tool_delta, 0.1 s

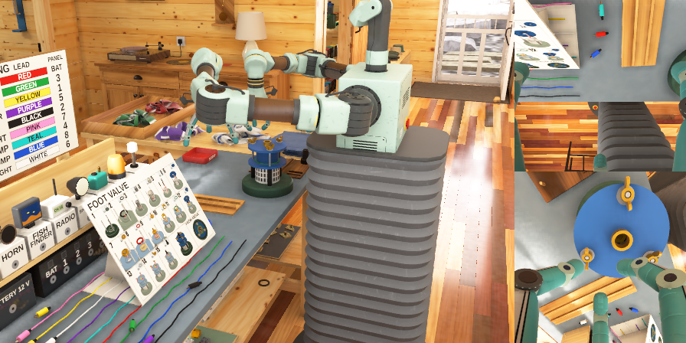R -12 569 1935, -1 100 1, 17 1 -99, 43, tips 0 -29 147, 26 15 146, -25 15 146. L -156 518 1630, 0 100 0, -13 0 99, 142, tips 0 88 144, 76 -44 143, -76 -44 143. Base. Camera 1601, 0 36 93, 100 1 0

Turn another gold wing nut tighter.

R506512501500499436499t500500500i500500500m500500500 L500500500i500500500m500500500 B500500500
